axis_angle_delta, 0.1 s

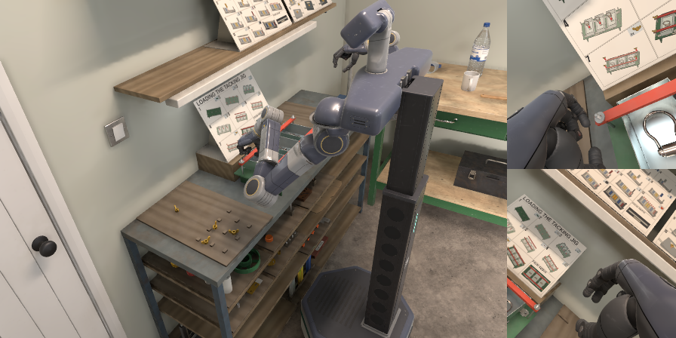R 331 -430 398, 47 13 -87, 85 22 48, 30, tips 15 24 125, 24 69 125, 6 69 125, -10 40 66, -21 40 59. L 481 97 176, -1 -2 -100, -98 -19 1, 17, tips 17 -24 106, 17 -70 108, 6 -43 74, -10 -40 66, -21 -39 59. Base. Camera -337 1158 1038, 50 -65 -57, -82 -56 -7

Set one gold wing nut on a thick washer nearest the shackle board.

right position: 0.0 0.1 0.0; rotation: -0.75 0.65 -0.11 0.1; gripper: 3.0; thumb: 0.0 -0.1 0.0; index: 0.0 0.0 0.0; middle: 0.0 0.0 0.0; ring: 0.0 0.0 0.0; little: 0.0 0.0 0.0
left position: -0.4 5.0 0.3; rotation: -0.48 -0.09 -0.87 5.1; gripper: 1.7; thumb: 0.0 -0.1 0.1; index: 0.0 0.0 0.0; middle: 0.0 0.0 0.0; ring: -0.1 0.0 0.1; little: 0.0 0.0 0.0
base: 0.0 0.0 0.0
